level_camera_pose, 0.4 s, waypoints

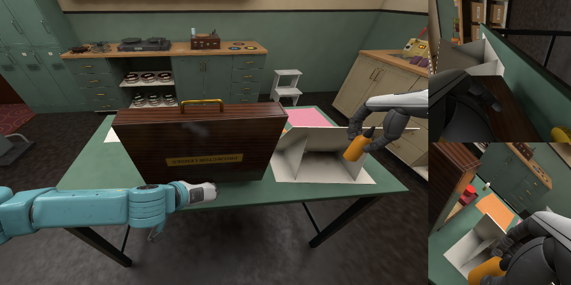R 329 242 274, 0 100 0, -8 0 100, 24, tips 15 26 124, 21 65 125, 4 65 125. L -37 458 288, -6 73 68, -100 0 -9, 35, tips 15 -12 125, 15 -82 126, 6 -43 73. Base. Head -5 42. Camera 595, 0 67 74, 100 0 0
R582560319500600500492500600024t500500500i500500500m500500500 L491615322494573568400500491035t500500500i500500500m500500500 B500500500 E500500

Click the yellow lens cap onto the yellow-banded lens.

R582560318500600500492500600009t499507499i500497499m500497499 L488638328494571570400500491046t500507500i500494500m500499501 E501500
